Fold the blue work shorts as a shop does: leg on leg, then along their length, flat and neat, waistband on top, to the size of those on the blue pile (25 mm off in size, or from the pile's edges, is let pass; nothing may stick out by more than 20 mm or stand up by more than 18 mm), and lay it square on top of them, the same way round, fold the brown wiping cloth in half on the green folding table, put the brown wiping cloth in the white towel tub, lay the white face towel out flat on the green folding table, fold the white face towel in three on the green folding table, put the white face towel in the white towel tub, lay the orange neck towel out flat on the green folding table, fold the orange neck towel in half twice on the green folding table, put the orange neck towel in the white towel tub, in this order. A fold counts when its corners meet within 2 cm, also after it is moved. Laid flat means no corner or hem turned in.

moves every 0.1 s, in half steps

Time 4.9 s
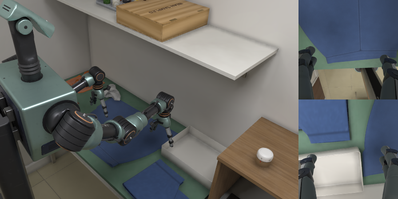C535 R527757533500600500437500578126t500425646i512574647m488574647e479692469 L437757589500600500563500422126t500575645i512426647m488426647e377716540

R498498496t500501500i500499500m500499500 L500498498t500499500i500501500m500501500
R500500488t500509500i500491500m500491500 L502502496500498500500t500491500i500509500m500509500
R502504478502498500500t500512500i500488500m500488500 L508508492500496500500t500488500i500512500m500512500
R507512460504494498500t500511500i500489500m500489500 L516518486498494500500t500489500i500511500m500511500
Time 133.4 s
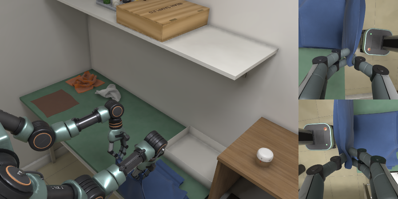C535 R499744456477596512575510565001t500490644i512508647m488508646e456692392 L474744484508596475425489434000t500509645i512495647m488493646e401690457

B509500500
B521500500
B534501500
R510506504498500502500 B543501500
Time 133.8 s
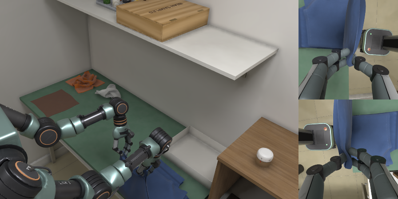C535 R506743461477597512575510565001t500490644i512508647m488508646e463691398 L481743490509597475425490434000t500509645i512495647m488493646e407690463

B547501500
R504500500 L500502504 B546501500
B542501500
B533501500
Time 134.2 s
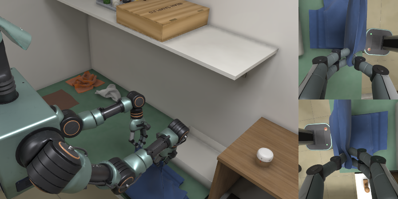C535 R523744476476596512575511565001t500490644i512508647m488508646e478691411 L498744505508596475425489435000t500509645i512495647m488493646e422690476

B520501500
B508500500
hold
hold
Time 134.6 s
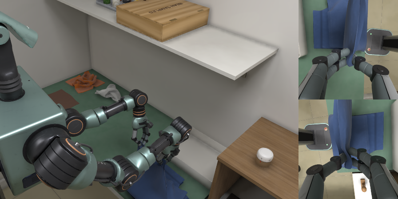C535 R524744477476596512575511565001t500490644i512508647m488508646e481692414 L499744506508596475425489434000t500509645i512495647m488493646e426691479

hold
hold
hold
hold
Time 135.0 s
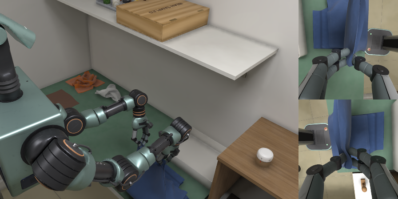C535 R525744477476596512575511565001t500490644i512508647m488508646e482691414 L500744506508596475425489435000t500509645i512495647m488493646e426690479

hold
hold
hold
R496498498 L496496498
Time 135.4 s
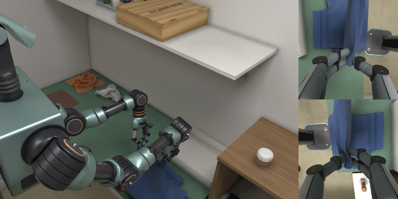C535 R525744477476596512575511565001t500490644i512508647m488508646e482691414 L500744506508596475425489434000t500509645i512495647m488493646e426691479

L498500500
R500506498e506504502 L498508500e502504506
R500520498e506520500 L498520500e502520504
R498534496e504534500 L496534498e502534504
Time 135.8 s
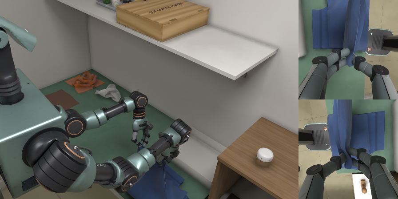C535 R525748478476596512575511565001t500490644i512508647m488508646e482693414 L500747506508596475425489434000t500509645i512495647m488493646e426693479

R498544496e504538500 L496546498e502540504
R498550498e504538500 L496550498e500538506
R498546498e504538500 L496546498e502540506
R498538496e504538500 L496538500e502538504
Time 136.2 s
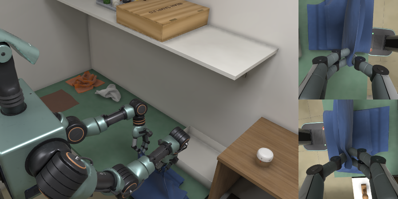C535 R525757478476596512575511565001t500490644i512508647m488508646e482703414 L500757506508596475425489434000t500509645i512495647m488493646e426702479

R498538496e504538500 L496538498e502538504
R498538496e504538500 L496538498e502538504
R498536496e504538502 L496536498e502538504
R498536496e504538502 L496538498e502538504
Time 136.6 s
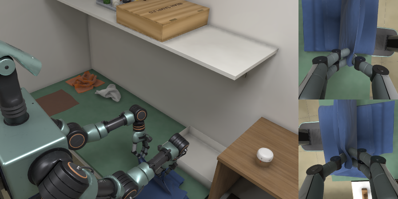C535 R525767478476596512575511565001t500490644i512508647m488508646e482712414 L500767506508596475425489434000t500509645i512495647m488493646e426711479

R498538498e504538502 L496538498e502538504
R498530498e504538502 L496530498e502538504
R498514496e504528502 L496514500e502526504
hold
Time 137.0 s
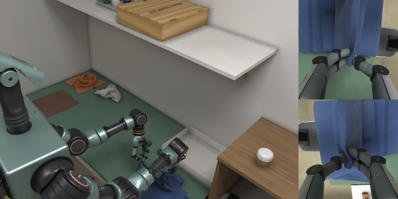C535 R525773478476596512575511565001t500490644i512508647m488508646e482720414 L500773506508596475425489434000t500509645i512495647m488493646e426719479

hold
L496498498
hold
hold
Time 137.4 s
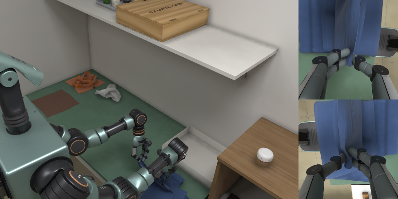C535 R525772478476596512575511565001t500490644i512508647m488508646e482720414 L500772506508596475425489434000t500509645i512495647m488493646e426719479

B504500500
B514500500
B527500500
B538501500
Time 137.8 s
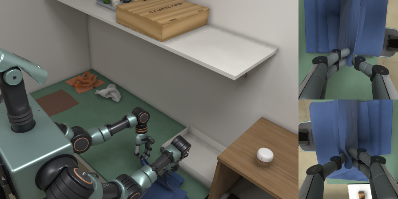C535 R530772482477596512575510565001t500490644i512508647m488508646e487720418 L505772510509597475425490434000t500509645i512495647m488493646e431719483

B544501500
B545501500
R498498498 B539501500
B528501500
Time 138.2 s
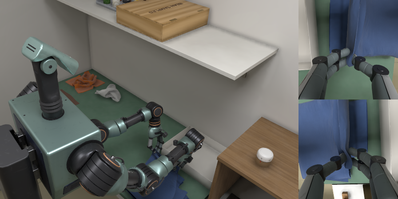C535 R546773496476596511575511565001t500490644i512508647m488508646e501720431 L521773524508596475425489435000t500509645i512495647m488493646e445719496

B513500500
hold
hold
hold
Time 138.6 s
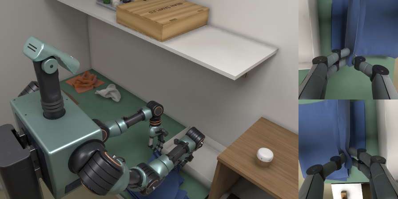C535 R546772495476596512575510565001t500490644i512508647m488508646e503720432 L521772524508596475425490434000t500509645i512495647m488493646e447720497

hold
hold
hold
hold
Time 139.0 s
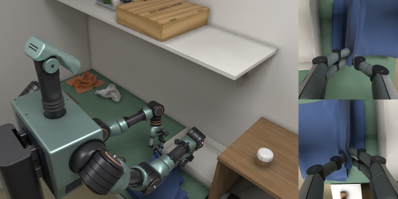C535 R546773496476596511575511565001t500490644i512508647m488508646e503720433 L521773525508596475425489434000t500509645i512495647m488493646e448719498

hold
hold
R498498498 L498498498
hold
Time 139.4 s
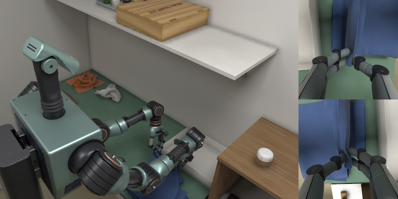C535 R546773496476596512575511565001t500490644i512508647m488508646e503720433 L521772524508597475425489434000t500509645i512495647m488493646e448719498

R500506500e504506502 L498508500e502506504
R498522498e504522502 L496522500e500522504
R496538498e504534500 L496536498e500536504
R498546498e504538500 L498546498e502540504
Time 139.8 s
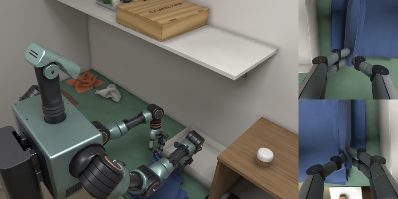C535 R546779496476596512575511565001t500490644i512508647m488508646e503724433 L521779524508597475425489434000t500509645i512495647m488493646e448723498

R498548498e504540500 L498550498e502540504
R498540498e504538500 L498542500e502538504
R498530498e504538502 L496530500e502538504
R498512498e504524502 Le502524502
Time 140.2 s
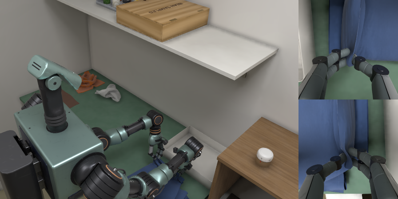C535 R546788496476596512575511565001t500490644i512508647m488508646e503734433 L521788525508596475425489435000t500509645i512495647m488493646e448733498

hold
hold
hold
hold
hold
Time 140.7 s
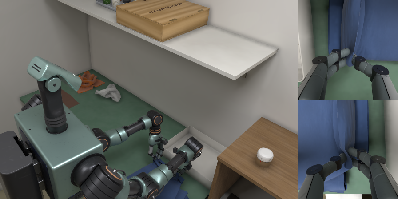C535 R546788496476596512575511565001t500490644i512508647m488508646e503735433 L521787524508596475425489435000t500509645i512495647m488493646e448734498

R498490498e504488500 L498492500e502488504
R498476498e504474500 L498478498e502474504
R498462498e504462502 L496462498e502462504
R498450498e504456502 L496450498e502458504
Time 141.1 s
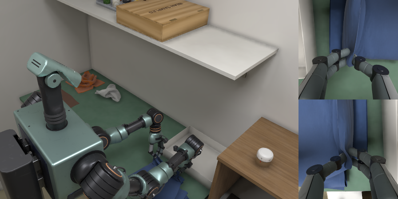C535 R546783496476596512575511565001t500490644i512508647m488508646e503731433 L521783524508596475425489434000t500509645i512495647m488493646e448730497

R498446498e504454502 L498446500e504454504
R498450498e504454502 L498450500e504454504
R498458498e504454502 L498456500e502456504
R500460498e504456500 L498460500e502458504
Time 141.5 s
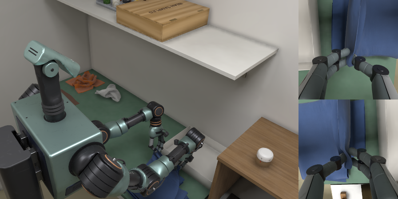C535 R546773496476596512575511565001t500490644i512508647m488508646e503722433 L521772524508597475425489434000t500509645i512495647m488493646e448721497

R500458498e504456500 L498460500e502458504
R498460498e504458500 L496460498e502458504
R498462498e504458500 L496462498e500458504
R498470498e504456500 L496470500e500458506
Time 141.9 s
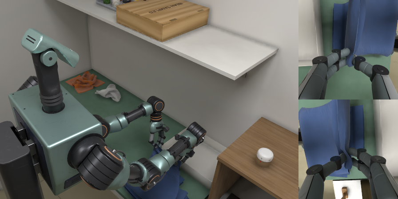C535 R546764496476596512575511565001t500490644i512508647m488508646e503713433 L521764524508596475425489434000t500509645i512495647m488493646e448712497

R498484498e504472500 L498486500e502472506
hold
hold
hold
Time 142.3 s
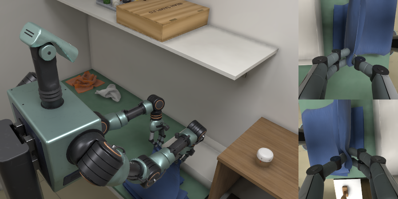C535 R546763496476596512575511565001t500490644i512508647m488508646e503710433 L521763524508596475425489435000t500509645i512495647m488493646e448709498

hold
hold
L496496498 B497500500
R498498498 B488498500
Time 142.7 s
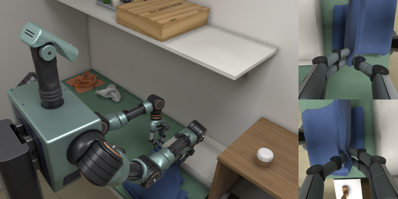C535 R546763496476596511575511565001t500490644i512508647m488508646e503710432 L521763524508596475425489435000t500509645i512495647m488493646e448709497

B474496500
B459495500
B449494500
B444493500
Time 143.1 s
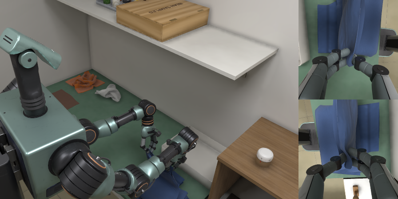C535 R533762482476596512575511565001t500490644i512508647m488508646e491711421 L508762510508596475425489434000t500509645i512495647m488493646e436710485

B441492500
B443493500
B451494500
B461495500
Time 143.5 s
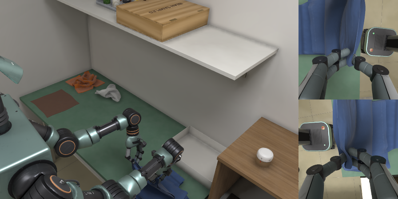C535 R518762466476596512575511565001t500490644i512508647m488508646e475710403 L493762494508597475425490435000t500509645i512495647m488493646e420709468

B474497500
B488499500
hold
hold
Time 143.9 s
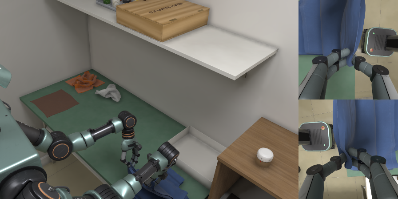C535 R513763461476596512575511565001t500490644i512508647m488508646e471709398 L488762489508597475425489434000t500509645i512495647m488493646e415709463

hold
hold
hold
hold
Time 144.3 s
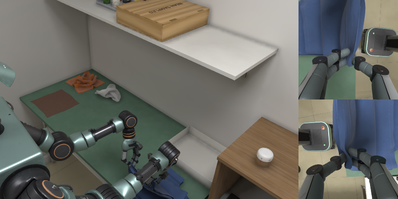C535 R513763461476596512575511565001t500490644i512508647m488508646e470710398 L489762490508596475425489434000t500509645i512495647m488493646e415709462

hold
hold
hold
hold
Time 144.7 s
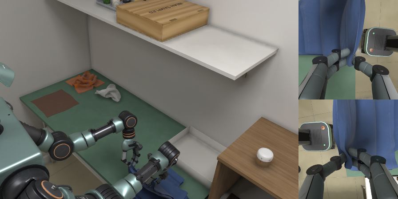C535 R513763461476596512575511565001t500490644i512508647m488508646e470710398 L489763490508596475425489435000t500509645i512495647m488493646e415709463

L496496498
R496486496e504486502 L496486496e502486504
R496470498e504468502 L496470498e502468504
R498454498e504456502 L498454500e502456504
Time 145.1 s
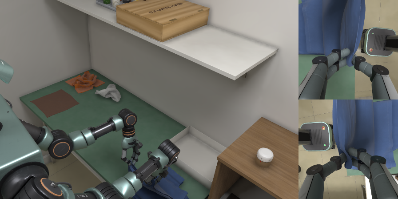C535 R513759461476596512575511565001t500490644i512508647m488508646e470707398 L488758489508597475425489434000t500509645i512495647m488493646e415706462

R498446498e504452502 L498446500e504454504
R498448498e504454502 L498448498e504456504
R498454498e504454502 L496454498e502456504
R498458498e504454502 L496458498e502456504
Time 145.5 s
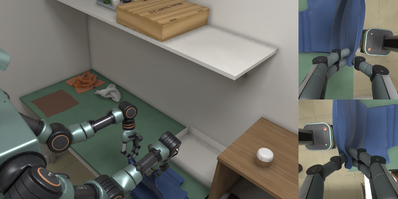C535 R513748461476596512575511565001t500490644i512508647m488508646e470698398 L488748489508596475425489434000t500509645i512495647m488493646e415697462

R498462498e504456502 L498462498e502456506
R498472498e504458500 L498472500e502458506
hold
hold
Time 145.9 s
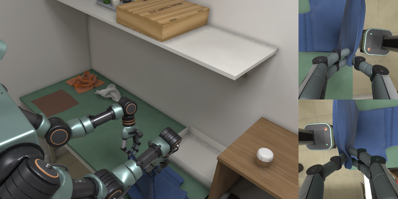C535 R513744461476596512575511565001t500490644i512508647m488508646e470691398 L488744489508597475425489435000t500509645i512495647m488493646e415690463

hold
hold
hold
hold
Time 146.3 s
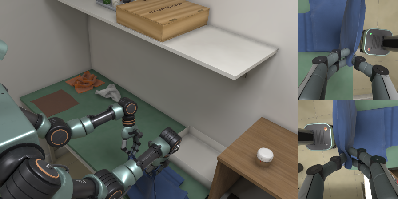C535 R513744461476596512575511565001t500490644i512508647m488508646e470691398 L489744490508597475425489434000t500509645i512495647m488493646e415690462

hold
hold
hold
hold
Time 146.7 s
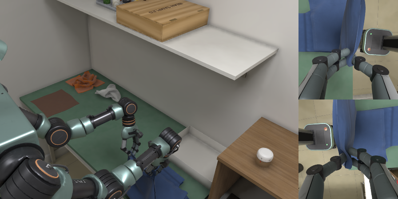C535 R513744461476596512575511565001t500490644i512508647m488508646e470691398 L488744489508597475425489434000t500509645i512495647m488493646e415690462

hold
hold
hold
R500492500 L498492500
R502486500502500500500 L500488502500500498500
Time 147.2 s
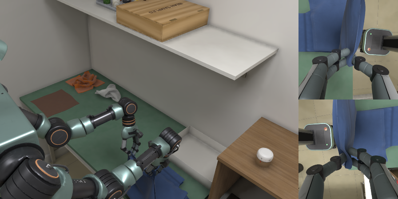C535 R513744461476596512575511565001t500490644i512508647m488508646e470691398 L488743489508597475425489435000t500509645i512495647m488493646e415690463

R504480502504500498500 L502480506500500496500
R506474504 L504476508502500496500
R506468506504500498500 L506470512502500496500
R510466508504500498500 L506468512502502494500
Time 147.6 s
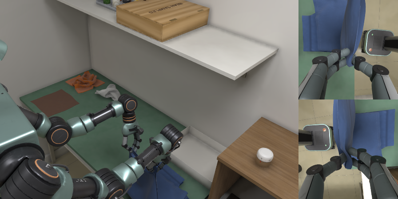C535 R515739463477596514576508565001t500490644i512508647m488508646e471690398 L490739491511596476425492434000t500509645i512495647m488493646e416690463

R512466508504500498500 L506464512502502494500
R510464506504500496500 L506466512502500494500
R510464506506500496500 L508466512502500494500
R510464506506500496500 L508466512502500496500
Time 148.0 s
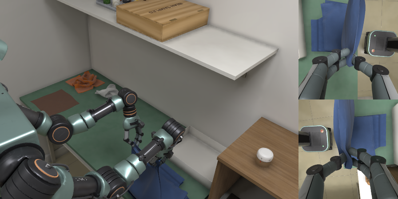C535 R517732465479596518576504565001t500490644i512508647m488508646e473689399 L492732494515596477424496435000t500509645i512495647m488493646e416688465

R512464506504500496500 L508464512504500494500
R512464506504500494500 L508464510504500494500
R512464506506500494500 L506466510506500494500
R510462506506500494500 L506464510506500494500
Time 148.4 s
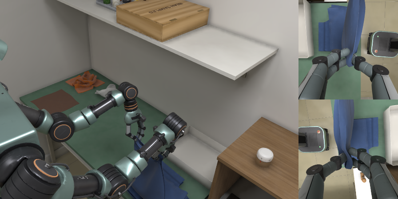C535 R520725467483596522576499565001t500490644i512508647m488508646e474687400 L495725496519596480424501435000t500509645i512495647m488493646e418687466

R510464506504500494500 L506464510506502494500
R512464506504500492500 L508464510506502494500
R512464506506500492500 L508464510506500494500
R510464506506500494500 L508466510506500494500
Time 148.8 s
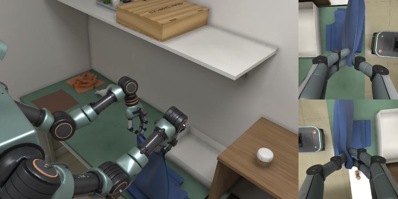C535 R522719469487596525576493565001t500490644i512508647m488508646e475686402 L497719498523596483424507435000t500509644i512495647m488493646e419685466

R512464506504500494500 L508466510506500494500
R512466506504500494500 L508464510506500494500
R512466506504500492500 L508464510506500494500
R512464506506500492500 L508466510506500494500
